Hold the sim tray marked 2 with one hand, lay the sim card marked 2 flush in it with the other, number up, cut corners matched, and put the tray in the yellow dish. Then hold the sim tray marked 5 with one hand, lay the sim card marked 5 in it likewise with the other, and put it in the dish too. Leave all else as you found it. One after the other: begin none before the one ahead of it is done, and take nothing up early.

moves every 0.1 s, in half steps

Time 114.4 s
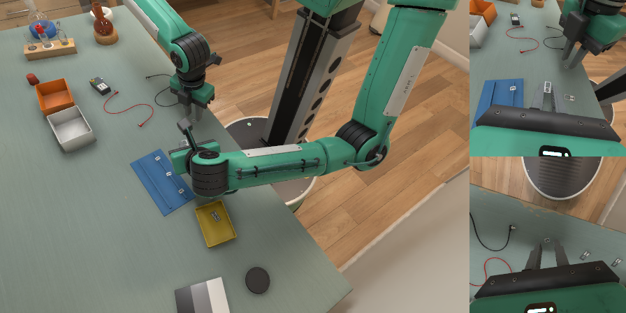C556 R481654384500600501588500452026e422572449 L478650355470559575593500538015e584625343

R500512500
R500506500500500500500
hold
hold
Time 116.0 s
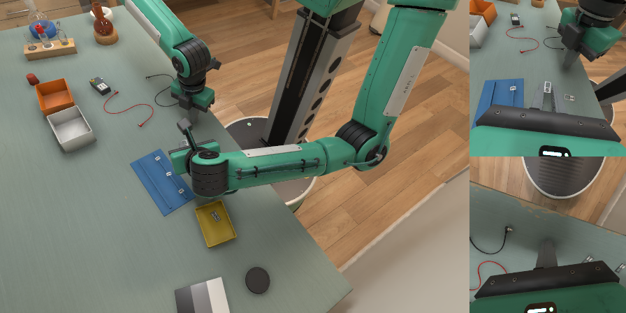C556 R481658384500600500588500453000e423574449 L478650355470559575593500538015e584625343

R499504502
R501504502
hold
R501498502
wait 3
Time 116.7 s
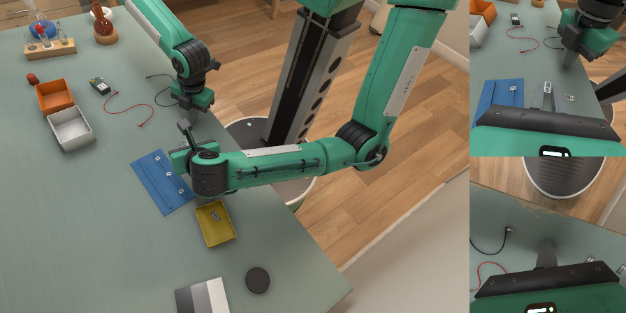C556 R481659384500600500588500453000e423574449 L478650355470559575593500538015e584625343

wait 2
R502502501
R502506501
R502510501
R501514502498502499500
R501516502498514499500
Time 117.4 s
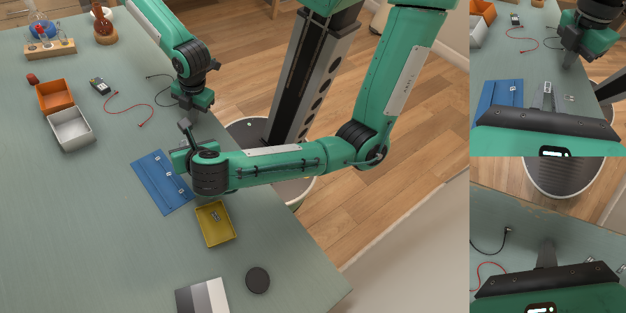C556 R481659384500600500588500452000e423574450 L478650355470559575593500538015e584625343

R501516502500528500500
R501516504502552501500
R501516504500576500500
R501516504500590500500
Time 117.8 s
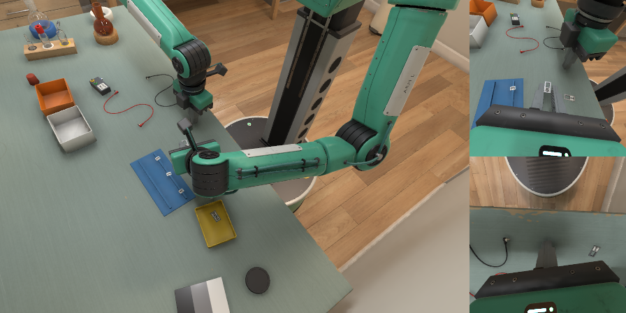C556 R481659384500600500566500425000e424578452 L478650355470559575593500538015e584625343

R500518506500598500500
R500518506500598500500
R500518506500600500500
R500518506500598500500
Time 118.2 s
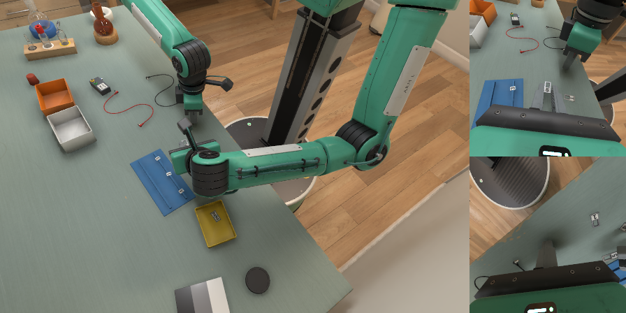C556 R481659384500600499502499400000e427586457 L479650355470559575593500538015e584625343

R500518506500600500500
R500518506502600501500
R500518506502596501500
R500518508502580501500
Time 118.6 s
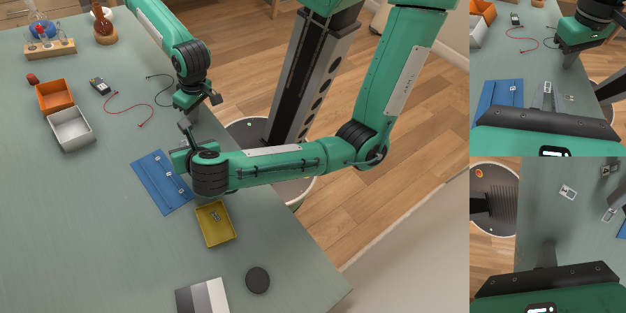C556 R481659384500600500437500423000e431594461 L478650355470559575593500538015e584625343

R502518509500562500500
R507518511502536501500
R512518514502516501500
R523518521
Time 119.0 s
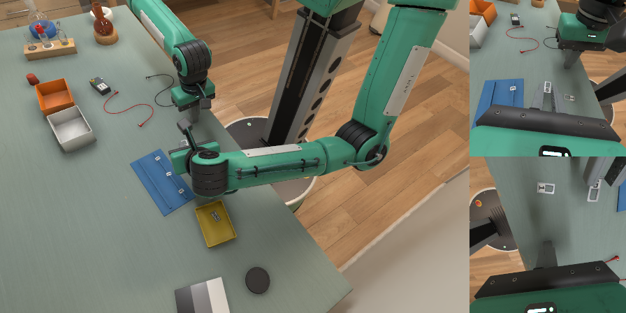C556 R482659384499600499417499445000e433598464 L478650355470559575593500538015e584625343

R532516526
R535518529
R534518527
R532516526
